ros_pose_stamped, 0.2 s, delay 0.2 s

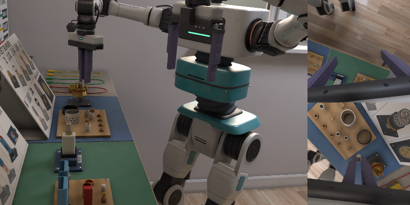R 446 -272 982, 1 0 -100, 25 -97 0, 14. L 439 221 1124, 0 0 -100, 0 100 0, 128. Base. Camera 1123 788 1323, -67 -68 -32, -73 68 8
right_pose: {position: {x: 0.4461, y: -0.2721, z: 0.9818}, orientation: {x: -0.992, y: -0.124, z: -0.003, w: 0.001}}
right_gripper: {position: 0.0139}
left_pose: {position: {x: 0.4393, y: 0.2207, z: 1.1245}, orientation: {x: 0.001, y: -1.000, z: 0.001, w: 0.000}}
left_gripper: {position: 0.1280}
base: {forward: 0.0000, left: 0.0000, turn_left: 0.000}

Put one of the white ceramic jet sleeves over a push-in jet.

right_pose: {position: {x: 0.4029, y: -0.3534, z: 0.9925}, orientation: {x: -0.992, y: -0.124, z: 0.001, w: 0.000}}
right_gripper: {position: 0.0000}
left_pose: {position: {x: 0.4391, y: 0.2208, z: 1.1246}, orientation: {x: 0.001, y: -1.000, z: 0.000, w: 0.000}}
